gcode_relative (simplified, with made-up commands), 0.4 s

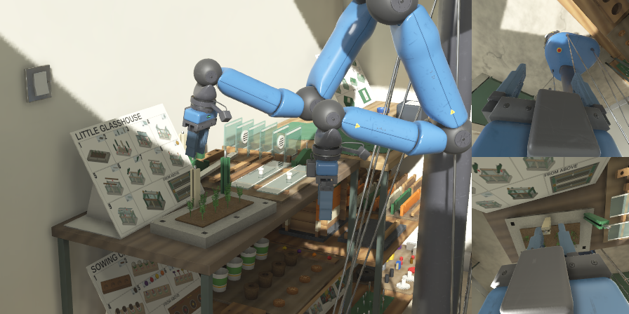R 556 -28 188, 17 -9 -98, -46 -89 0, 32. L 212 251 134, 0 0 -100, 0 -100 0, 94. Base. Camera 302 1917 734, 7 -96 -28, -100 -7 1

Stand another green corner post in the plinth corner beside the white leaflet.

T1 G91 G1 X10.2 Y-101.7 Z19.7 A-0.6 B-1.4 C18.8 S32.3
